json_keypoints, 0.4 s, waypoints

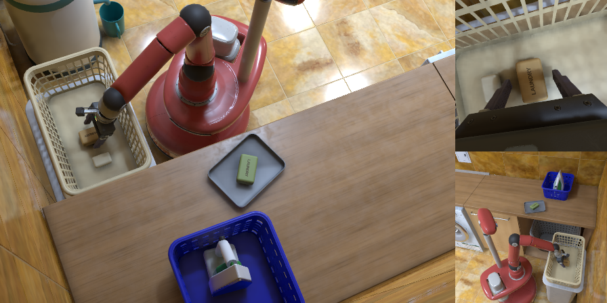R 463 -228 652, 32 -32 -89, -70 -71 0, 84. Camera 1032 299 2496, -35 -4 -94, -36 93 10
{"arm": {"points": [424.4, -190.2, 759.4, 499.0, -191.3, 652.0, 426.0, -265.1, 652.2]}}

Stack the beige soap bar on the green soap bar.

{"arm": {"points": [424.5, -190.5, 745.7, 499.0, -191.6, 638.3, 426.0, -265.4, 638.5]}}
